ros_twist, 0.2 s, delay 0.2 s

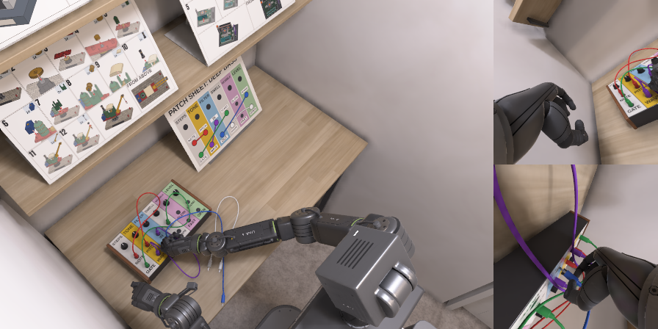R 616 70 891, 94 -7 -32, 6 100 -3, 1, tips 18 28 90, 16 47 91, 6 38 52, -9 36 46, -18 35 42. L 495 245 1006, 33 9 -94, -91 -25 -34, 12, tips 14 -22 90, 14 -57 92, 5 -37 62, -8 -34 55, -18 -33 50. Base. Camera 154 285 2187, 30 -41 -86, -75 -66 6

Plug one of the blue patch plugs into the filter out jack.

right_twist: {linear: {x: -0.002, y: -0.001, z: 0.000}, angular: {x: 0.00, y: 0.00, z: 0.00}}
right_gripper: {position: 0.000}
right_thumb: {thumb_x: 0.004, thumb_y: 0.014, thumb_z: -0.008}
right_index: {index_x: 0.002, index_y: -0.014, index_z: -0.010}
right_middle: {middle_x: 0.000, middle_y: 0.000, middle_z: 0.000}
right_ring: {ring_x: 0.000, ring_y: 0.000, ring_z: 0.000}
right_little: {little_x: 0.000, little_y: 0.000, little_z: 0.000}
left_twist: {linear: {x: 0.000, y: 0.000, z: 0.000}, angular: {x: 0.00, y: 0.00, z: 0.00}}
left_gripper: {position: 0.012}
left_thumb: {thumb_x: 0.000, thumb_y: 0.000, thumb_z: 0.000}
left_index: {index_x: 0.000, index_y: 0.000, index_z: 0.000}
left_middle: {middle_x: 0.000, middle_y: 0.000, middle_z: 0.000}
left_ring: {ring_x: 0.000, ring_y: 0.000, ring_z: 0.000}
left_little: {little_x: 0.000, little_y: 0.000, little_z: 0.000}
cmd_vel: {linear: {x: 0.000, y: 0.000}, angular: {z: 0.00}}
